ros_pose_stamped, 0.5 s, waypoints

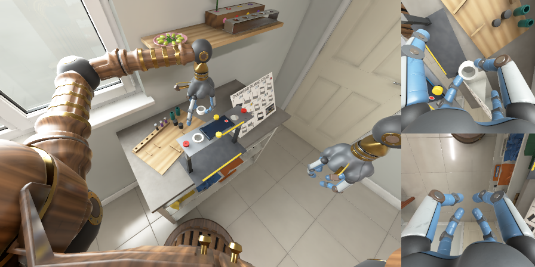R 426 -410 248, 0 0 -100, 100 2 0, 38, tips 0 -29 179, 28 0 179, 0 29 178, -28 0 179. L 668 130 286, 0 0 -100, 32 95 0, 44, tips 0 33 178, 116 0 177, 0 -31 178, -116 0 177. Base. Camera 110 14 810, 60 13 -79, 21 -98 0
right_pose: {position: {x: 0.4259, y: -0.4098, z: 0.2483}, orientation: {x: 0.700, y: 0.714, z: 0.000, w: 0.001}}
right_gripper: {position: 0.0380}
right_thumb: {thumb_x: 0.0000, thumb_y: -0.0287, thumb_z: 0.1790}
right_index: {index_x: 0.0282, index_y: 0.0002, index_z: 0.1785}
right_middle: {middle_x: 0.0000, middle_y: 0.0288, middle_z: 0.1784}
right_ring: {ring_x: -0.0281, ring_y: 0.0001, ring_z: 0.1789}
left_pose: {position: {x: 0.6683, y: 0.1304, z: 0.2865}, orientation: {x: 0.162, y: 0.987, z: 0.001, w: 0.002}}
left_gripper: {position: 0.0443}
left_thumb: {thumb_x: 0.0000, thumb_y: 0.0328, thumb_z: 0.1781}
left_index: {index_x: 0.1160, index_y: -0.0001, index_z: 0.1767}
left_middle: {middle_x: 0.0003, middle_y: -0.0312, middle_z: 0.1784}
left_ring: {ring_x: -0.1155, ring_y: 0.0001, ring_z: 0.1773}
base: {forward: 0.0000, left: 0.0000, turn_left: 0.000}

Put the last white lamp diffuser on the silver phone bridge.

right_pose: {position: {x: 0.4259, y: -0.4099, z: 0.2488}, orientation: {x: 0.700, y: 0.714, z: 0.000, w: 0.001}}
right_gripper: {position: 0.0381}
right_thumb: {thumb_x: 0.0000, thumb_y: -0.0290, thumb_z: 0.1791}
right_index: {index_x: 0.0288, index_y: 0.0002, index_z: 0.1781}
right_middle: {middle_x: 0.0000, middle_y: 0.0283, middle_z: 0.1778}
right_ring: {ring_x: -0.0276, ring_y: 0.0001, ring_z: 0.1784}
left_pose: {position: {x: 0.6713, y: 0.0349, z: 0.3411}, orientation: {x: 0.141, y: 0.990, z: 0.001, w: 0.000}}
left_gripper: {position: 0.0296}
left_thumb: {thumb_x: 0.0000, thumb_y: 0.0262, thumb_z: 0.1751}
left_index: {index_x: 0.1158, index_y: -0.0001, index_z: 0.1768}
left_middle: {middle_x: 0.0003, middle_y: -0.0217, middle_z: 0.1744}
left_ring: {ring_x: -0.1154, ring_y: 0.0001, ring_z: 0.1774}
